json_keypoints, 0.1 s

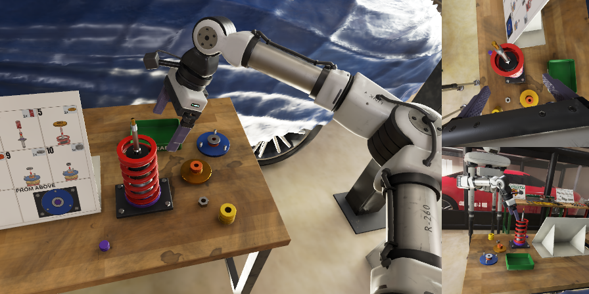R 804 55 974, 3 43 -90, 100 -4 1, 110. Camera 321 185 1446, 60 -34 -73, -40 -91 10
{"arm": {"points": [801.3, 3.8, 1082.1, 739.4, 57.3, 972.8, 869.3, 52.5, 974.3]}}

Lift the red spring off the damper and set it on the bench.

{"arm": {"points": [791.6, 26.9, 1092.7, 730.4, 89.3, 987.8, 860.2, 83.1, 989.0]}}
